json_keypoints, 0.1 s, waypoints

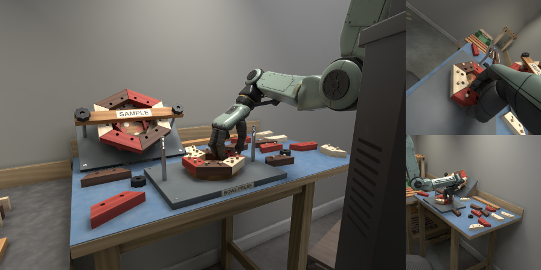R 351 286 60, -1 1 -100, -60 80 1, 36, tips 19 28 148, 30 82 150, 8 83 149, -13 51 67. Base. Camera -355 251 281, 96 17 -22, 17 -99 -1
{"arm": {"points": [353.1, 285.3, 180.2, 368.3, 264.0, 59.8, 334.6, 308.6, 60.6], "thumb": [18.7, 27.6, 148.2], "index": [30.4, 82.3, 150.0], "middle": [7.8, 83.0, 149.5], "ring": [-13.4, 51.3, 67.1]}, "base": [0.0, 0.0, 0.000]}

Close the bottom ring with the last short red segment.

{"arm": {"points": [353.9, 285.3, 176.2, 364.7, 269.1, 55.9, 339.3, 302.9, 56.5], "thumb": [19.2, 38.1, 145.7], "index": [29.9, 76.3, 148.5], "middle": [7.8, 77.5, 147.9]}, "base": [-0.1, 0.0, 0.000]}
